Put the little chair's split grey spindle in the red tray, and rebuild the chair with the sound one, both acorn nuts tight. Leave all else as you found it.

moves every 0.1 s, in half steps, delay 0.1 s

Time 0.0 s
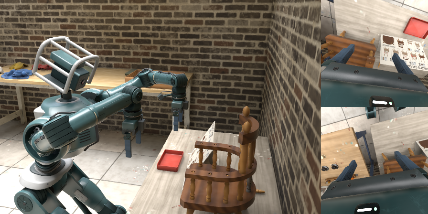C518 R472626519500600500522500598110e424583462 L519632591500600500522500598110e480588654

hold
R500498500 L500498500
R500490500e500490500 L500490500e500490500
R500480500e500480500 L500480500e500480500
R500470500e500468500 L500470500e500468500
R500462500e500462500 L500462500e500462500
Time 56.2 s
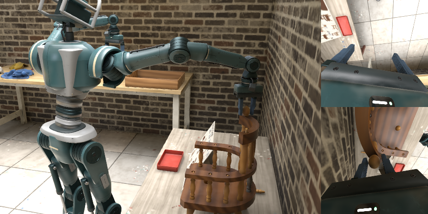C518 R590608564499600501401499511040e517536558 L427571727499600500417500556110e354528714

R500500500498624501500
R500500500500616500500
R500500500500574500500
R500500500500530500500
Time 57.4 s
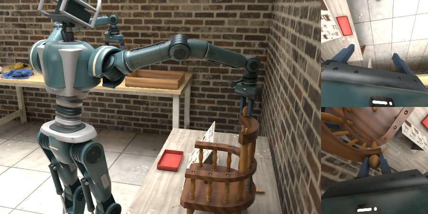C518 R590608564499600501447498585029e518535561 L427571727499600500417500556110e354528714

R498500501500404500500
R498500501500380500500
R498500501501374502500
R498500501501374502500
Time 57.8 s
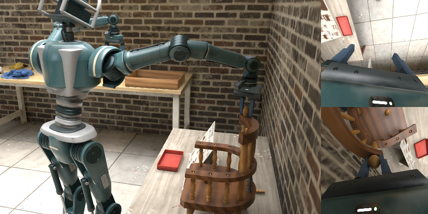C518 R590608564499600501406499533029e517536559 L427571727499600500417500556110e354528714

R498500501501376502500
R498502501501376502500
R498502501501374502500
R498502501501374502500
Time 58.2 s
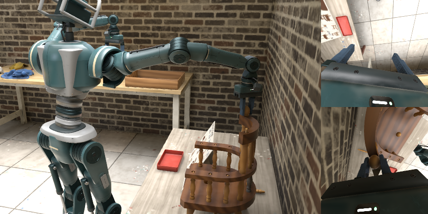C518 R590608564499600501410500457029e517538557 L427571727500600500417500556110e354528714

R498502501501374502500
R498502501501374502500
R498502501501374502500
R498502501501376502500
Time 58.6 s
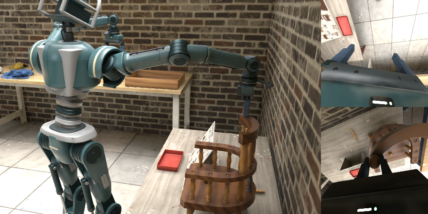C518 R590607564499600501489501401029e517540554 L427571727500600500417500556110e354528714

R498502501501374502500
R500502503501374502500
R500502503501376502500
R500502503501376502500
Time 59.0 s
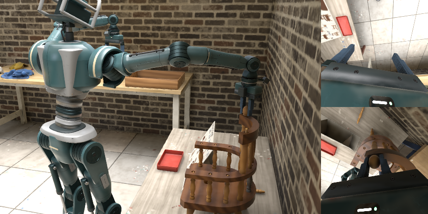C518 R590607564499600501563501422029e517541553 L427571727500600500417500556110e354528714

R500502503501374502500
R500502503501374502500
R498502504501376502500
R498502504501376502500
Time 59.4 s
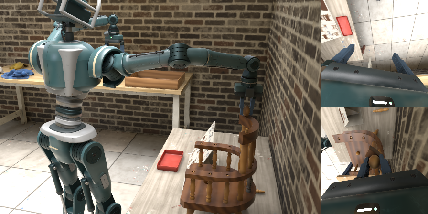C518 R590607564500600500600500500029e517542552 L427571727500600500417500556110e354528714

R498502504501374502500
R497502503500374503500
R497502503500382503500
R497504503500424503500
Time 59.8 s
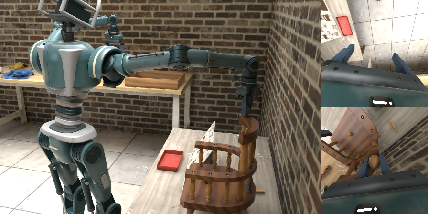C518 R590607564500600501553499585029e517544551 L427571727500600500417500556110e354528714

R497504503500470503500
hold
hold
R500500500500500500500
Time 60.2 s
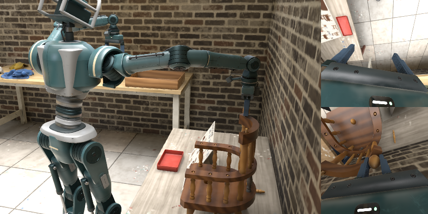C518 R590607564500600501532499595029e517544551 L427571727500600500417500556110e354528714

hold
hold
hold
R500502503501552502511
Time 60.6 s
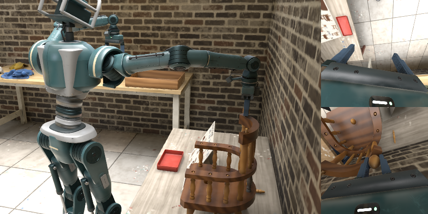C518 R590607564500600501532499595029e517544551 L427571727499600500417500556110e354528714

R498502504500602500500
R498502501498624501500
R500500500500624500500
R500500497500624500500
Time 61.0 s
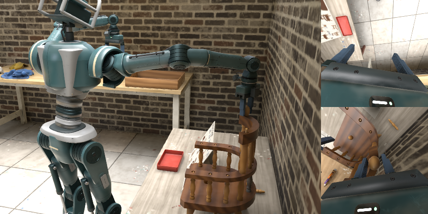C518 R590607564499600501590501543040e517543553 L427571727500600500417500556110e354528714

R500500500500624500500
R500500500498626501500
R500500500497626500500
R500500500499626498500
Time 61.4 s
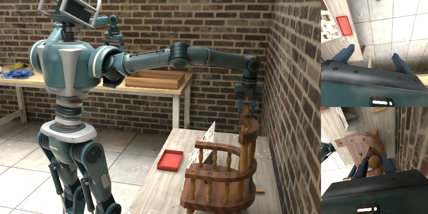C518 R590608564498600501595502468040e517541554 L427571727500600500417500556110e354528714

R500500500499626498500
R500500500500626500500
R500500500500626500500
R500500500500624500500
